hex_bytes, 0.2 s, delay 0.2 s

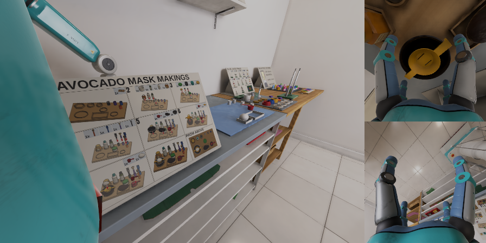R 506 -54 -173, 0 100 0, -64 0 77, 126, tips 0 -73 123, 72 0 123, 0 72 123, -72 0 123. L -295 212 512, 0 100 2, 66 -1 75, 126, tips 0 73 123, 72 0 123, 0 -73 123, -72 0 123. Base. Head 50 25. Camera 292, 0 42 91, 100 0 0

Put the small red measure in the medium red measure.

8008008008008008000008008008008008008008008008008008008007FC7FF793800800800010800800800800800800800800800800800800800800800800800
